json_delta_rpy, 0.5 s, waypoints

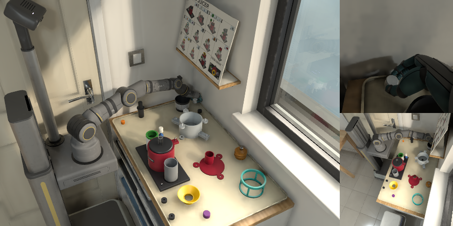R 748 169 29, 29 38 -88, 77 -64 -3, 23, tips 13 23 104, 18 58 105, 3 58 106. Base. Camera -82 -1178 1177, 35 70 -62, 90 -45 0

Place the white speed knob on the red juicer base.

{"arm": {"position": {"x": -37.7, "y": -52.7, "z": 98.9}, "rotation": {"roll": 0.0, "pitch": -1.2, "yaw": 1.4}, "grip": 0.09, "thumb": {"thumb_x": 0.9, "thumb_y": 10.9, "thumb_z": -3.1}, "index": {"index_x": -0.8, "index_y": -9.2, "index_z": -2.2}, "middle": {"middle_x": 0.0, "middle_y": -4.0, "middle_z": -1.0}}, "base": {"forward": -0.1, "left": 0.1, "turn_left": 0.0}}
